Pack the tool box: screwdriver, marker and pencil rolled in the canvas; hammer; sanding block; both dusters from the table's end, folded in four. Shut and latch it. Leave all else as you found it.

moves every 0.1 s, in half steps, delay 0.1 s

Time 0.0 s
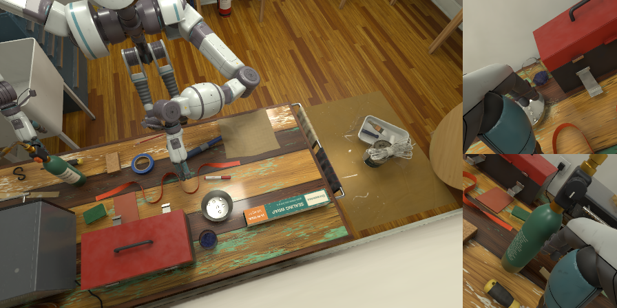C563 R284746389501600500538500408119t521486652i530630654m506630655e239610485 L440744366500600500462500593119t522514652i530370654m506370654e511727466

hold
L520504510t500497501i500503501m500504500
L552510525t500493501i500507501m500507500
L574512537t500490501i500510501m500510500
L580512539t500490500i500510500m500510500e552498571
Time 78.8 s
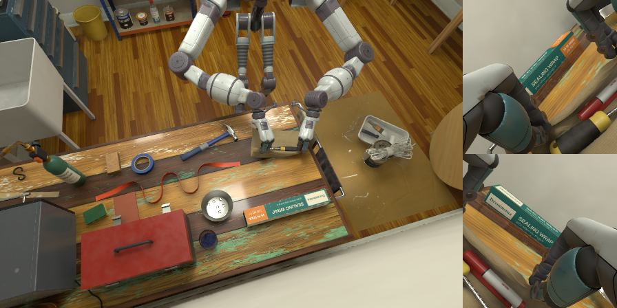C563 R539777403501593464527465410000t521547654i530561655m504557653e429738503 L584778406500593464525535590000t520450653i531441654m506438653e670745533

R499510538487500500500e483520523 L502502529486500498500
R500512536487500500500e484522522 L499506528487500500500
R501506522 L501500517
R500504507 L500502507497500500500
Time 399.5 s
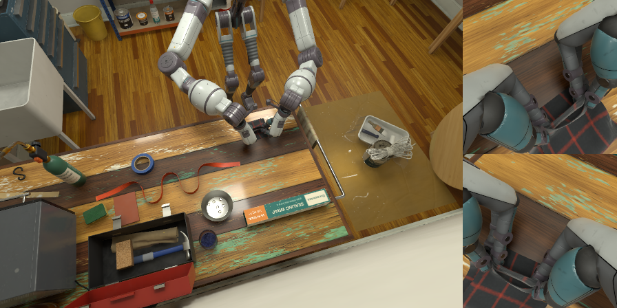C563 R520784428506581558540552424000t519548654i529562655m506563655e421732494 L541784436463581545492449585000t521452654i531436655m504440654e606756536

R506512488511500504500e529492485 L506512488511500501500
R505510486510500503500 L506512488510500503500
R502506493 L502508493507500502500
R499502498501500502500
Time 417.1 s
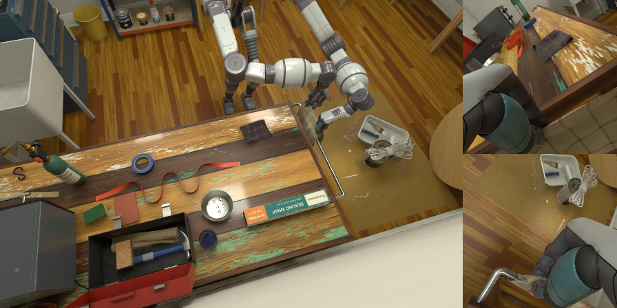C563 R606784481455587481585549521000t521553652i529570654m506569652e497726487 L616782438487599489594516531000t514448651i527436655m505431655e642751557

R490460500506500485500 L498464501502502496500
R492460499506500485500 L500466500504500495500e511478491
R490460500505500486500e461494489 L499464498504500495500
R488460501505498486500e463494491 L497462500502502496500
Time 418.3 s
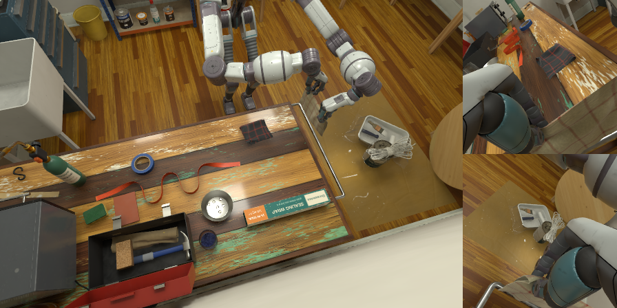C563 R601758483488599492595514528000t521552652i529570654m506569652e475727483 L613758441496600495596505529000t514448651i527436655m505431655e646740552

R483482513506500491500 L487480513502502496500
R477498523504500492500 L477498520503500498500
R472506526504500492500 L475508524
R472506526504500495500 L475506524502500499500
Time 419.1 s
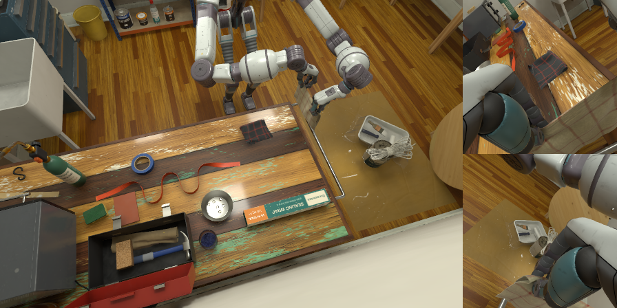C563 R591757493499600497596502528000t521552652i529570654m506569652e459734486 L603757451500600498596501529000t514448651i527436655m505431655e647744557

R484504515 L485506514
R496502505502500499500
R501502502
hold
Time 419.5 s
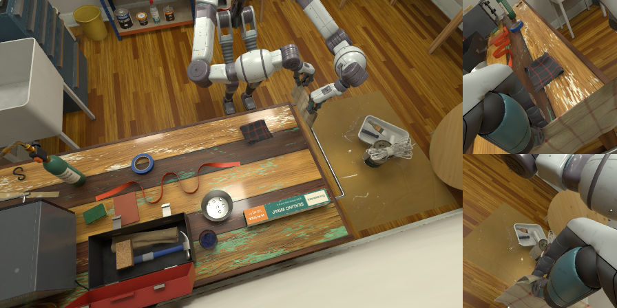C563 R589758495501600498596500528000t521552652i529570654m506569652e456736486 L601758452500600498596500529000t514448651i527436655m505431655e647745558

hold
hold
hold
hold
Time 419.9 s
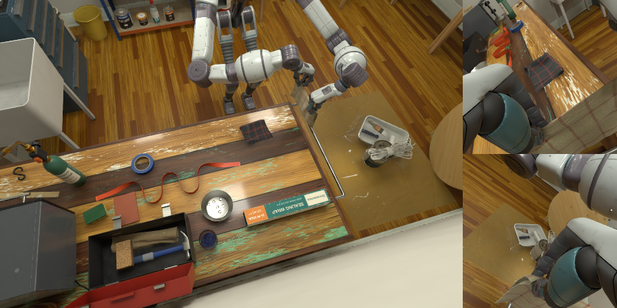C563 R589758495501600498596500528000t521552652i529570654m506569652e456736486 L601758452500600498596500529000t514448651i527436655m505431655e647745558

hold
hold
hold
hold
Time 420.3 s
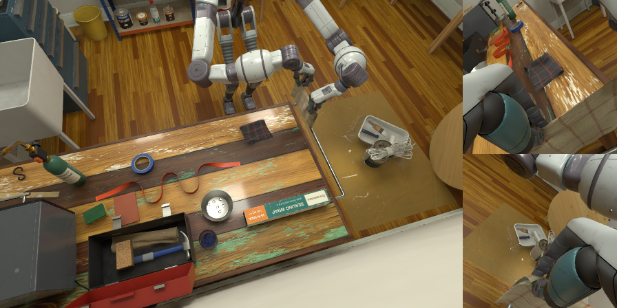C563 R589758495501600498596500528000t521552652i529570654m506569652e456736486 L601758452500600498596500529000t514448651i527436655m505431655e647745558

hold
hold
hold
hold
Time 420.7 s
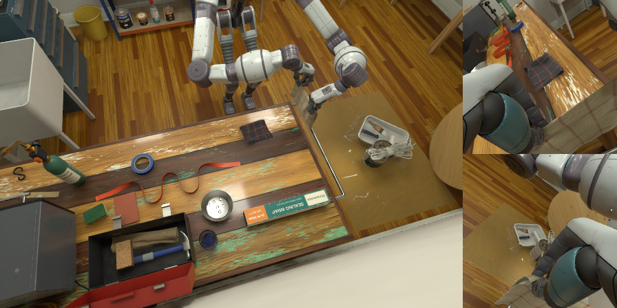C563 R589758495501600498596500528000t521552652i529570654m506569652e456736486 L601758452500600498596500529000t514448651i527436655m505431655e647745558

R488518497 L486516495
R474532492 L473532491
R464532490502498496500 L465534487502500496500
R461522489502498493500 L462524486501500492500
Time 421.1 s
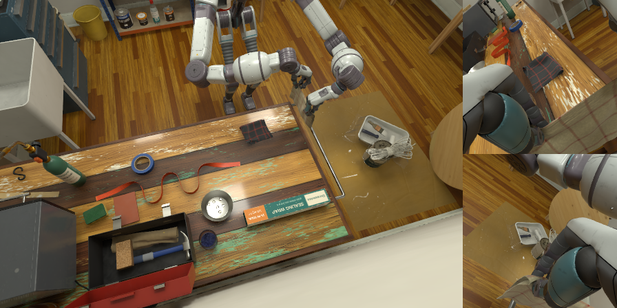C563 R584763493502600499596499529000t521552652i529570654m506569652e451739488 L597763451501600499596499529000t514448651i527436655m505431655e645747557

R459520489504500492500 L460518488503500490500
R461520489503500490500 L460518488503500490500
R461520489503500490500 L465520487501500492500
R464522490501500492500 L465522487501500492500
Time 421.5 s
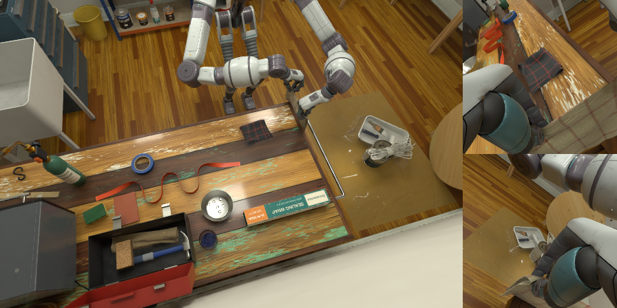C563 R576767491509600501595492529000t521552652i529570654m506569652e439743493 L589767449508600501595492529000t514448651i527436655m505431655e640748553

R464522490502500493500 L466520488503500490500
R464520490504500492500 L467520487503500490500
R464522490503500490500e451508522 L466520488501500492500e481494479
R464524490503500490500 L466522488501500492500
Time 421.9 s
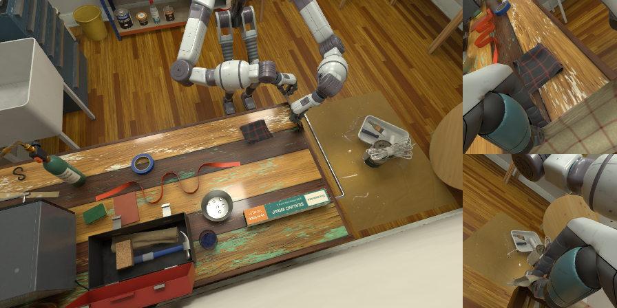C563 R569771489515599502595485529000t521552652i529570654m506569652e429746498 L581771447515599503595485529000t514448651i527436655m505431655e636747548

R464524490503500490500 L465524487503500490500
R461528489503500490500 L462528486503500490500
R461528489503500490500 L462528486503500490500
R460530488503500490500 L462528486504500489500
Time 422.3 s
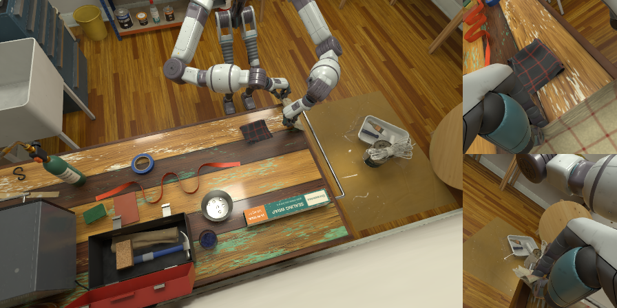C563 R561777486522597504593477528000t521552652i529569654m506569652e419748504 L574777444522598505593478529000t514448651i527436655m505431655e630747544

R460530488504500489500 L462528486503500488500
R461530489504500489500 L462528486501502489500
R466526491503500490500 L469524489501502492500
R472520493502500493500 L473518491502500493500
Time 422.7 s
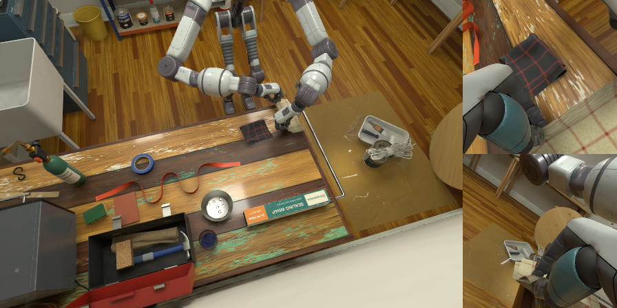C563 R553782484530595507591469527000t521552652i529569654m506569652e411751511 L566782442529595507591470528000t514448651i527436655m505431655e623747539

R475518494502498493500 L478518491502500493500
R477518493502498493500 L477518490501500492500
R477520493502500493500 L477516490501500492500
R477518493502500493500 L478516491502500493500
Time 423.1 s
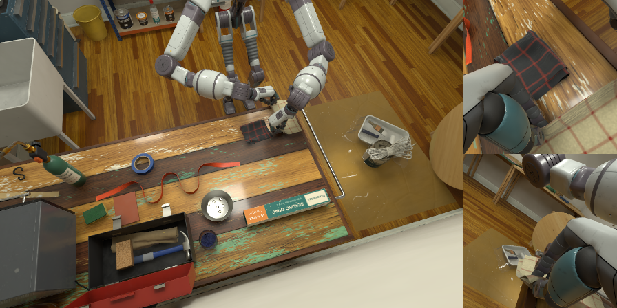C563 R549786483535593508589464528000t520552652i529569654m506569652e406753515 L561786440535593509589464527000t514448651i527436655m505431655e618747535

R485512497 L486510495
L496504498499500498500
hold
hold
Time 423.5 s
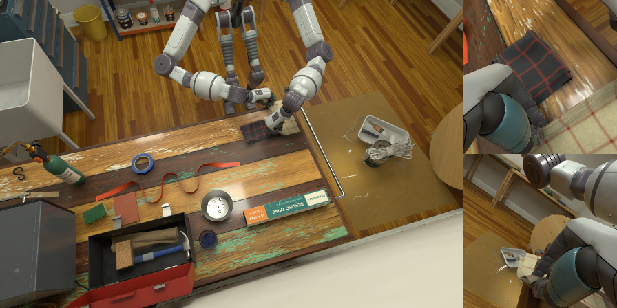C563 R547787482536593509589463527000t520552652i529569654m506569652e405754516 L559787440536593509589463528000t514448651i527436655m505431655e616747534

hold
R492504499502500493500 L494502495502500493500
R485504497505500486500 L488502494505500486500t510475490
R485502497t503515494i500488495m500499500e485504514 L486498495t509484494i502513494m501506496
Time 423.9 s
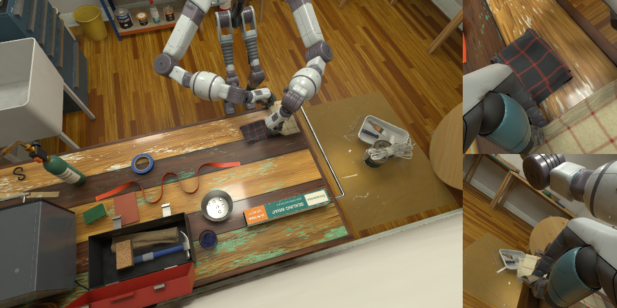C563 R546787482541591511587458527000t520552652i529569654m506569652e404755519 L558787440541591511587458527000t514448651i527436655m505431655e614745532

R492500499502500496500t502499499i500499498m500504501e491496504 L492494496t508500499i502499498m501498498
Rt501488501i500507500m500508502 L500496497t507512502i502486501m501492499
R500500500t501486502i500508501m500507502 L502498499t506515503i500487500m501492500
R492498496t500488502i500508502 L493498498502500499500t503513502i500490500
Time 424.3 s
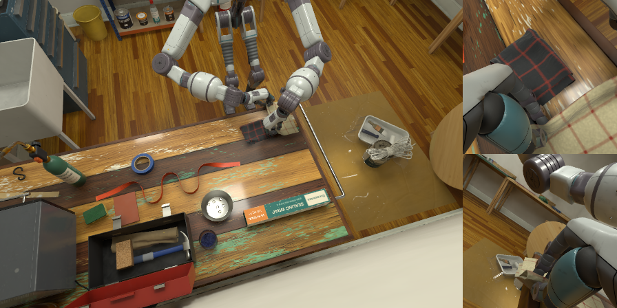C563 R545787482542590511586456526012t521543652i530575654m506576654e402755519 L557786439542590511586457527012t521457653i530425655m506424654e613744531

R482496493t500495501i500503501 L485494497t501505501i500497500
R478496491t500499500 L481490495t500501500i500500501m499500500
R480494493498500501500 L485488497498500501500t499500500i500499500m500499500
R484480499497504510500t500496500i500504500m500504500 L490476500494498509500t500504500i500496500m500495500
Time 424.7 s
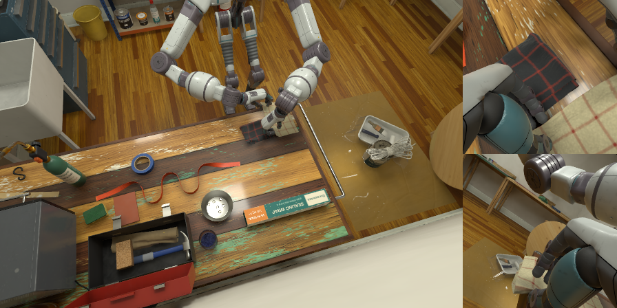C563 R540786480542590511586456526019t521538653i530578655m506578655e400753520 L554784438542590511586457527020t522462653i530422655m506422654e610743530

R489464506496510518500t500494500i500505500m500506500 L492466503491498517500t500505500i500495500
R489456509494512522500 L495460506490496520500i500496500
R489458509496510521500t500498500 L495462506490496520500
R492474503497506512500 L497476502494498512500
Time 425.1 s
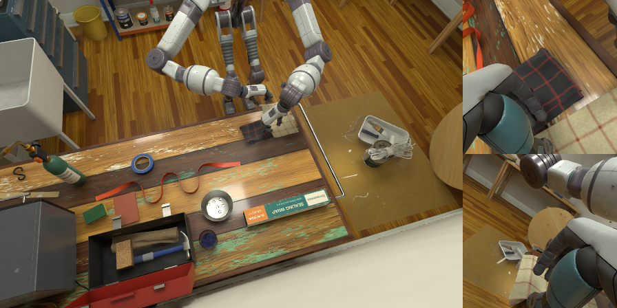C563 R537778482529596505593470521030t521533653i530583655m506583655e396744517 L552776439529596505590471532030t521467653i530417655m506417655e615746533

R497492500 L500494500
hold
hold
hold
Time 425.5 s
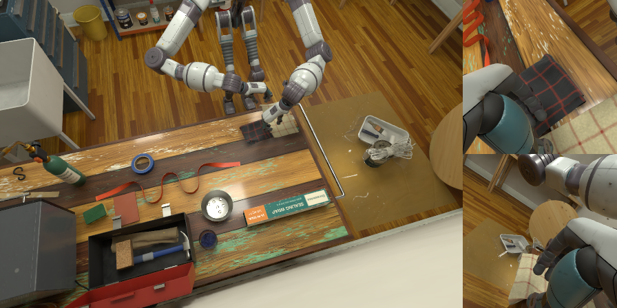C563 R537777481528596504594472520030t521533653i530583655m506584655e396743516 L551776439527596505591472532030t521467653i530417655m506417655e615746534

hold
R499498506498510497500t500499500i500501500m500501500 L511496517490490507500t500501500m500499500
R496496511495522494500t500496500i500505500m500504500 L522492536481480512500t500504500i500496500m500495500e561538559
R495492516492526493500t500492500i500508500m500507500e459486526 L531490547477474513500t500508500i500493500m500492500
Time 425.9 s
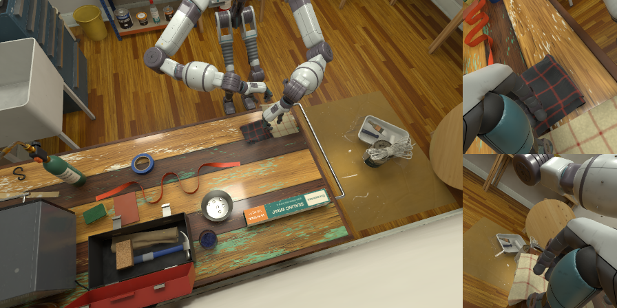C563 R536777482530595501595470513033t521531653i530585655m506585655e393743519 L553775442523597500589479540033t521468653i530416655m506415655e622750540

R497490515492524493500t500491500i500509500m500508500e464486525 L528486547478474514500t500509500i500491500m500491500
R495494514492524493500e468492527 L526490543478476514500
R495496514491524492500 L527494542478476514500
R495496514491524492500 L528494544478476514500
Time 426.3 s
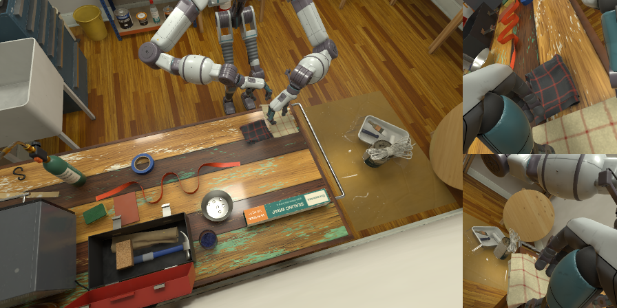C563 R536775485534594489594466497050t521523653i530593655m506593655e386741524 L559773451514598487581496559050t521477653i530407655m506407655e634760557

R495494514494524492500 L527490545478476514500
R497494515494526492500 L526492543480476513500
R498494514491526492500 L526494543480476513500
R498496514491524492500 L526494543478474514500
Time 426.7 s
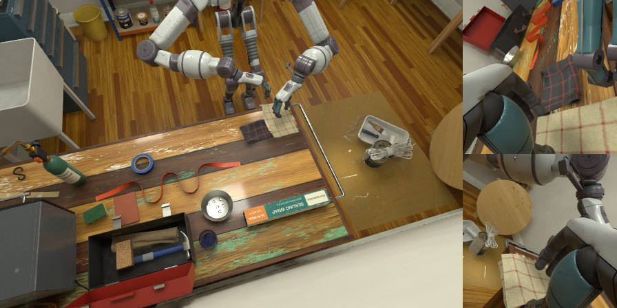C563 R535773488536590478590460482050t521523653i530594655m506593655e382746532 L565770460507596473568515571050t521477653i530407655m506406655e640768576

R497496512492524493500 L526492543477474513500
R498496514492524493500 L526492543479476511500
R498498514491524492500m500501500 L523496543480476513500
R501508512491524489500t500497500i500503500m500503500 L511510544478480514500t500503500i500497500m500497500
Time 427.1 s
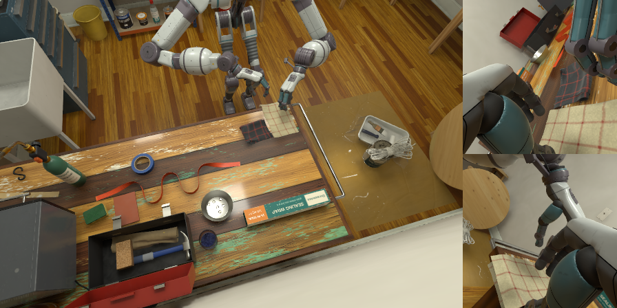C563 R535772490537587467582453468050t521523653i530594655m506593655e383757543 L570768469503591459551534579050t521477653i530407655m506406655e642777595

R504518509492522486500m500503500 L500524546480482513500
R507524510491520484500 L494530545480484513500
R506526508491518482500 L493532543480484513500
R506526508491518482500 L494532545480484513500
